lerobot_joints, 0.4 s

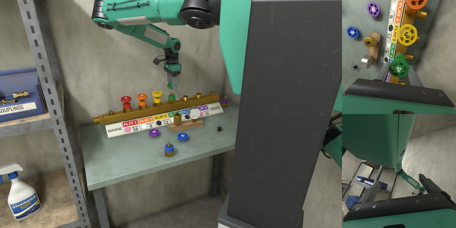R joints -39 1 -19 121 116 -88 50, 158 25 331, -13 79 60, 90 -16 41, 110. L joints 58 84 -85 100 81 -64 -18, 447 564 183, 0 0 -100, 60 80 0, 49. Torso joints 882. Base. Camera -581 -16 609, 77 45 -45, 49 -87 -2
{"right_j1.pos": -38.7, "right_j2.pos": 1.1, "right_j3.pos": -18.9, "right_j4.pos": 120.9, "right_j5.pos": 116.5, "right_j6.pos": -87.8, "right_j7.pos": 49.6, "right_grip.pos": 100, "left_j1.pos": 58.1, "left_j2.pos": 83.6, "left_j3.pos": -85.5, "left_j4.pos": 99.8, "left_j5.pos": 81.0, "left_j6.pos": -63.9, "left_j7.pos": -18.3, "left_grip.pos": 45, "t1.pos": 882.0, "forward.pos": 0.0, "left.pos": 0.0, "turn_left.pos": 0.0}

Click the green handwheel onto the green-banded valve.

{"right_j1.pos": -38.7, "right_j2.pos": 1.1, "right_j3.pos": -18.9, "right_j4.pos": 120.9, "right_j5.pos": 116.5, "right_j6.pos": -87.8, "right_j7.pos": 49.6, "right_grip.pos": 100, "left_j1.pos": 57.7, "left_j2.pos": 83.7, "left_j3.pos": -85.6, "left_j4.pos": 99.3, "left_j5.pos": 81.2, "left_j6.pos": -63.4, "left_j7.pos": -18.5, "left_grip.pos": 36, "t1.pos": 882.1, "forward.pos": 0.0, "left.pos": 0.1, "turn_left.pos": 0.0}
